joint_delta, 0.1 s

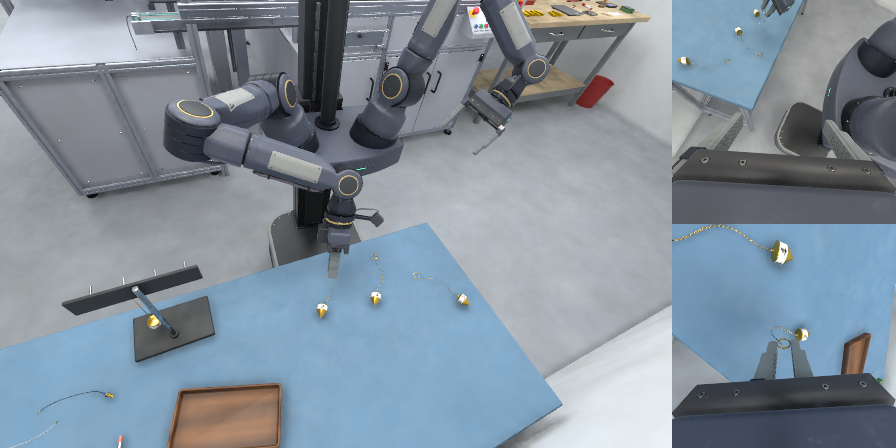R joints 29 64 59 111 69 -77 7, 522 -147 73, 46 -18 -87, 84 -24 49, 19. L joints 23 -3 -18 117 22 76 63, 289 292 243, 13 -67 -73, -93 -34 14, 110. Torso joints 542. Camera 869 -320 724, -57 27 -77, 30 95 10

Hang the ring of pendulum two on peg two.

R562497551489498536599492 L500499500500500500501500
